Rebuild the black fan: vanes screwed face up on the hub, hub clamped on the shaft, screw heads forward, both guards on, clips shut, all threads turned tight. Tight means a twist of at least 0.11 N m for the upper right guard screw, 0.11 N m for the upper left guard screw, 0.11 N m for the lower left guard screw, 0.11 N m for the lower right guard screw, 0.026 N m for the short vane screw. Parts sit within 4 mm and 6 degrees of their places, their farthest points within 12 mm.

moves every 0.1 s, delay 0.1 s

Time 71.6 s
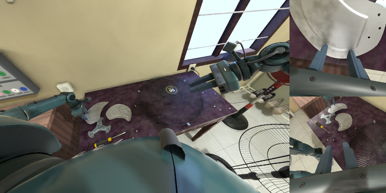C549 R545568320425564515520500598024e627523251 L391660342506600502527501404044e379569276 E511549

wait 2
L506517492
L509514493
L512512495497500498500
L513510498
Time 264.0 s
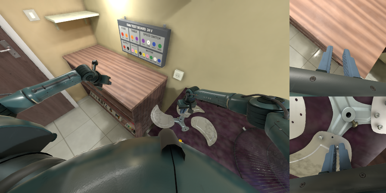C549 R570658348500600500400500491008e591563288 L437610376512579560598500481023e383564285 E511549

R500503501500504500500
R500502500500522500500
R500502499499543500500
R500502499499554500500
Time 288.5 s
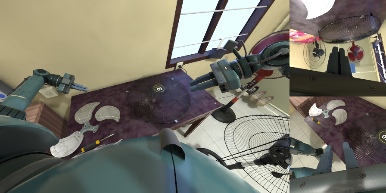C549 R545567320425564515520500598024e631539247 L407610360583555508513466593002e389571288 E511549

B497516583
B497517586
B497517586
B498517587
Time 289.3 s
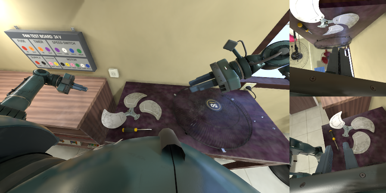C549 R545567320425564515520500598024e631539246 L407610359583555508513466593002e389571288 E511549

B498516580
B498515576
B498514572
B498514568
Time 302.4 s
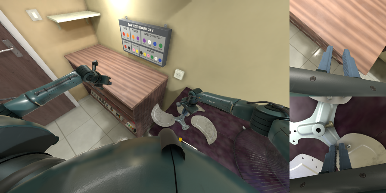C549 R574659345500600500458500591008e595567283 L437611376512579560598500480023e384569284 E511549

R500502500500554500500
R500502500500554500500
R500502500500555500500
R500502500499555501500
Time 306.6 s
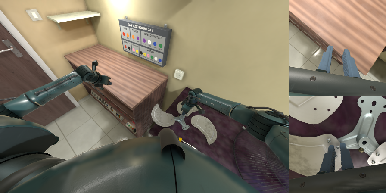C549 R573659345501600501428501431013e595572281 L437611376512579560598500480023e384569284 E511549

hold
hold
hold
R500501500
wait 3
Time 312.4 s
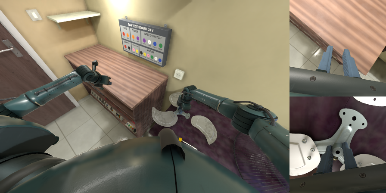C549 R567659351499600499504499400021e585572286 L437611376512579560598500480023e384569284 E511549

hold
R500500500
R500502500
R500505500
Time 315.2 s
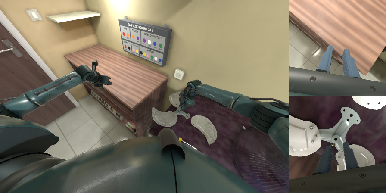C549 R566644350496600503522504403024e597564284 L437611376512579560598500480023e384569284 E511549

R488454483514466503500
R487454483514466503500
R487454482514466503500
R487454483514466503500
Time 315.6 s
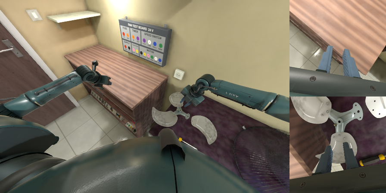C549 R562625343487597519565523427024e612555274 L437611376512579560598500480023e384569284 E511549

R487454482514466503500
R486454482514466503500
R487454482514466503500
R487453482515466503500e513485481
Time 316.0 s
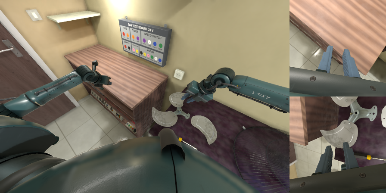C549 R557607337473592528587535467024e621549264 L437611376512579560598500480023e384569284 E511549

R487453481515466503500
R487454480514466502500
R487453480514466502500
R487455480514467503500
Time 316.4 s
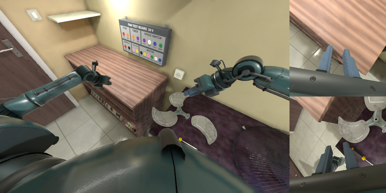C549 R551585327454584528588539527024e626544257 L437611376512579560598500480023e384569284 E511549

R489462483512472503500
R492472487509479502500
R496485493505488501500
R499495498
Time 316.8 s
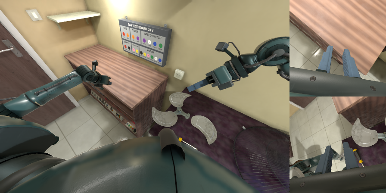C549 R546569320441578521568534565024e627541254 L437611376512579560598500480023e384569284 E511549

hold
hold
hold
B500499495
B501497487
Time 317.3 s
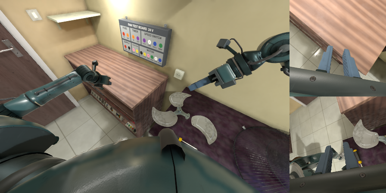C549 R546567320440577520565533568024e627541254 L437611376512579560598500480023e384569284 E511549

B501495477
B501493467
B501491458
B502489450
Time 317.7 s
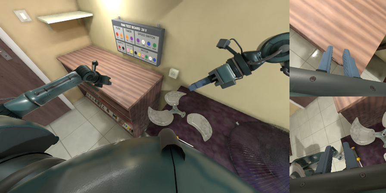C549 R546568320440577520565533568024e628541252 L437611376512579560598500480023e386569286 E511549

B502487442
B502485435
B502484429
B502483425
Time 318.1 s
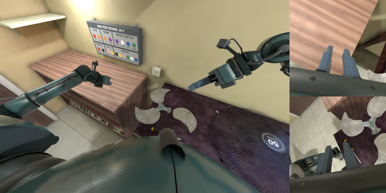C549 R546567320440577520565533568024e628541254 L437611376512579560598500480023e385569284 E511549

B502483421
B502482418
B502482417
B502481417
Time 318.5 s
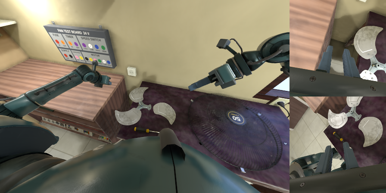C549 R546567320440577520565533568024e628541254 L437611376512579560598500480023e385569284 E511549

B502482418
B502482421
B502483424
B502484428
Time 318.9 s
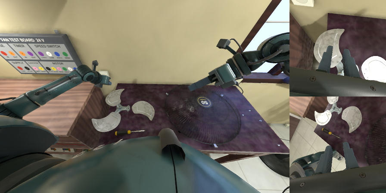C549 R546568320440577520565533568024e629541250 L437611376512579560598500480023e387569287 E511549

B502486433
B502487440
B502488447
B501490456
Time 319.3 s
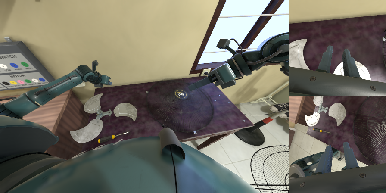C549 R546567320440577520565533568024e627541254 L437611376512579560598500480023e384569284 E511549

B501492464
B501494473
B501496483
B500499492
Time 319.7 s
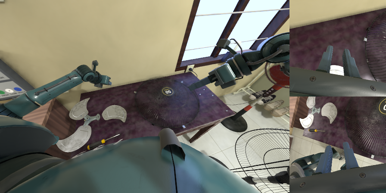C549 R546567320440577520565533568024e627541254 L437611376512579560598500480023e384569284 E511549

hold
hold
hold
hold
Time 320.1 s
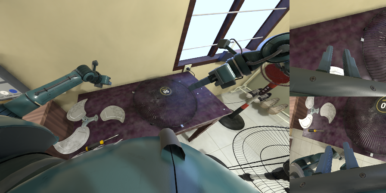C549 R546567320440577520565533568024e628541254 L437611376512579560598500480023e385569284 E511549

R500500500
hold
hold
hold
R500500500503497501500 L500502499498495494521
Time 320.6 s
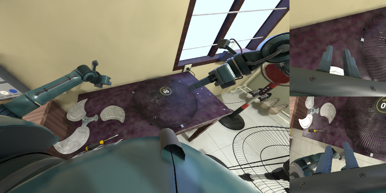C549 R546567320440577520565533568024e627541254 L437611376512579560598500480023e384569284 E511549

R500499500505493501500 L500505498495490487500
R500499500508490501500 L500508496492484480500
R499499500510488502500 L500509496490480476500
R499499500511487502500 L500510496489478475500
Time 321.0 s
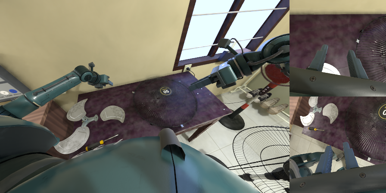C549 R546567320437575520557527577024e628542253 L437613375520581556597478498044e384569283 E511549

R499499500512487502500 L501510496488478474500
R499499500512486502500 L501510495487478475500
R499499500511486503500 L500510495486477476500
R499499500511487503500 L500510495485477477500
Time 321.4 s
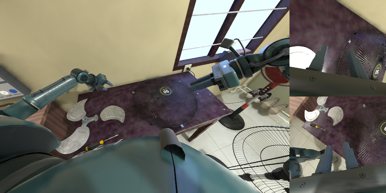C549 R545567320431569519539514591024e628545252 L438617373533580550578447534044e384572280 E511549

R499499500511487502500 L500510496484478478500
R499499499509489501500 L500510495483477479500
R499500500507491501500 L499510495482477481500
L499511495480476482500
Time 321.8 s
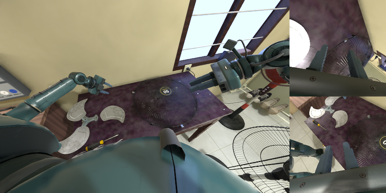C549 R545566319426565516522502597024e628547251 L437622371543579543541440569044e385575279 E511549

R500500500 L499511495480476483500
L499512495479476485500
L498511495478475487500
L499511495478474489500
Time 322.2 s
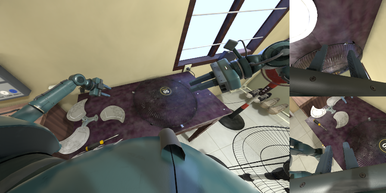C549 R545566320425564515520500598024e628548252 L437626370548580535500460592044e387578279 E511549

L498512494478473491500
L498512495478473493500
L498511495478473494500
L497511495478473496500
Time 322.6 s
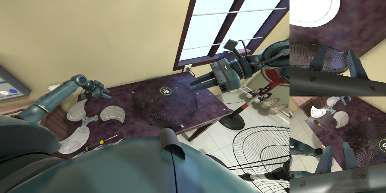C549 R545566320425564515520500598024e628548252 L436631367546584527459493591044e389580280 E511549

L496512494478472498500
L497512494479471499500
L497512494480470501500
L496511495481469504500
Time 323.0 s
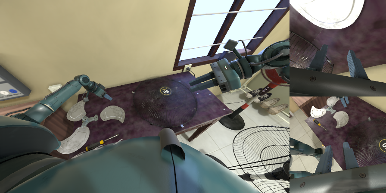C549 R545566320425564515520500598024e628548252 L434636365540590518426519565044e392581283 E511549

L496511495481469505500
L496511495483469506500
L496510495485469508500
L496510494486468509500
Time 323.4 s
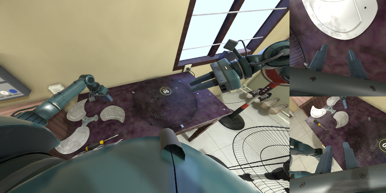C549 R545566320425564515520500598024e628548252 L433641363526596510405524520044e395582286 E511549

L495510495487467510500
L495510494488468511500
L496509495489469510500
L496511494491475508500
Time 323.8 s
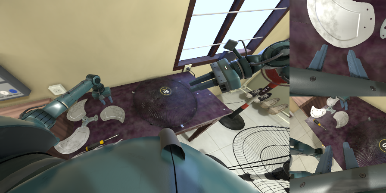C549 R545566320425564515520500598024e628548252 L431645361509600500405509471044e400584290 E511549

L497511494494483506500
L498507496497492503500
hold
hold
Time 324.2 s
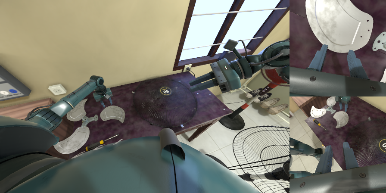C549 R545566320425564515520500598024e628548252 L429649359503600494413500450044e404585292 E511549

hold
L499506501500502500500
L499512501500504500500
L500518500500505500500
L500519500500504500500
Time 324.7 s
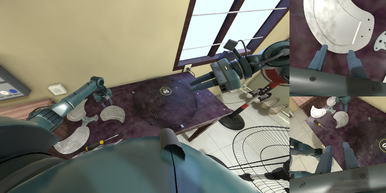C549 R545566320425564515520500598024e628548252 L429651359503600494412500453044e405586292 E511549

L500518500500503500500
L499514500
L500507500
hold
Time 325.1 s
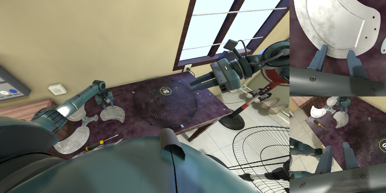C549 R545566320425564515520500598024e628548252 L429658359503600493410500457044e408588292 E511549

L500500500
hold
L500501500
L500503500
L500506500
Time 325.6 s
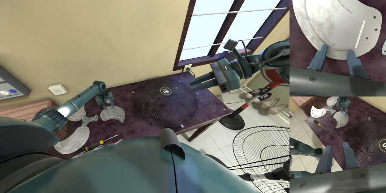C549 R545566320425564515520500598024e628548252 L429659359503600494410500457044e408588292 E511549

L500507499
L500508499
L501511498
L501513498
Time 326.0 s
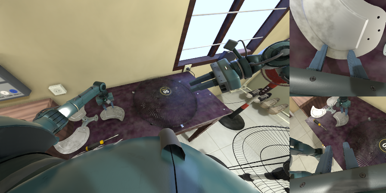C549 R545566320425564515520500598024e628548252 L429660360503600494410500457044e408588293 E511549

hold
hold
L500514499
L495515506499504499500
L489516513499508500500
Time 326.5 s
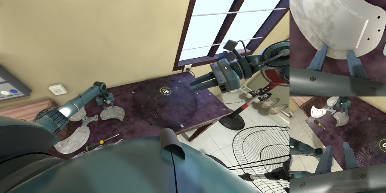C549 R545566320425564515520500598024e628548252 L429660360503600494410500457044e408588293 E511549

L482517513499511500500
L476518508500511500500
L472518499
L470519493499501500500
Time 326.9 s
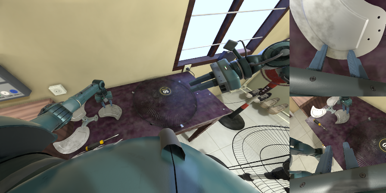C549 R545566320425564515520500598024e627548253 L424660366502600494405500469044e411586298 E511549

R498500503500500500500 L474519488498496500500
L481519486497493500500
L487519487497494500500
hold
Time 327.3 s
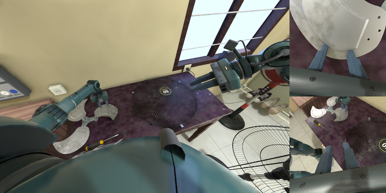C549 R545566320425564515520500598024e627548252 L416660365502600496406501466043e408585296 E511549

hold
L493518489
L494515486496499501500
L495513482495499502500
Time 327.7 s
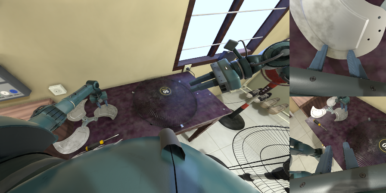C549 R545566320425564515520500598024e627548252 L416660365502600496406501465043e407585295 E511549

R498500501 L498511482
L500509482
L502509483
L502508485
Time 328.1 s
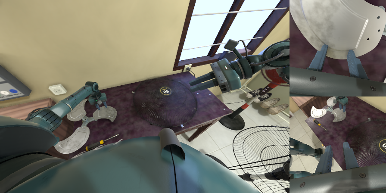C549 R545566319425564515520500598024e628548252 L416660360501600495407499464044e404586291 E511549

L501508489
hold
hold
L501508494498501500500
L504508493498503500500
